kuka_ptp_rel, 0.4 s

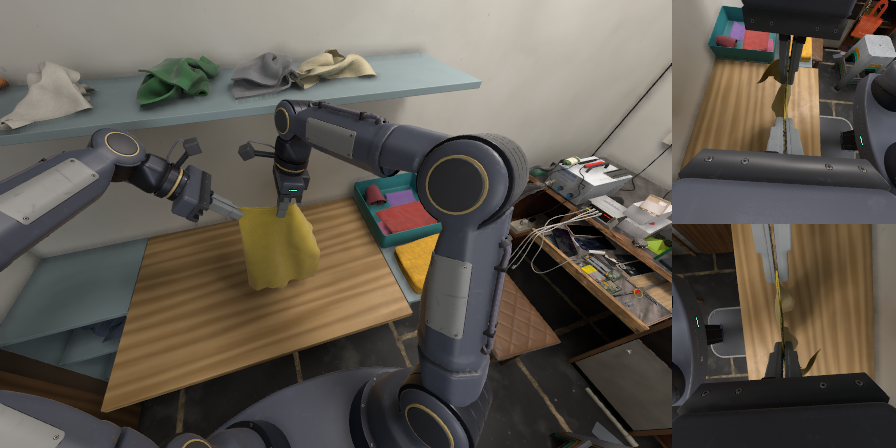R joints -26 32 -1 74 -2 75 115, 496 -13 1157, 0 30 -95, 100 1 1, 3. L joints 21 28 43 81 0 71 -72, 495 86 1179, 1 -64 -76, -100 -1 0, 2. Torso joints 557. Base. Camera 50 -21 1570, 65 -19 -73, -28 -96 0

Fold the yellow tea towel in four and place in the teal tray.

R: GRIP(0.0)
L: GRIP(2.1)
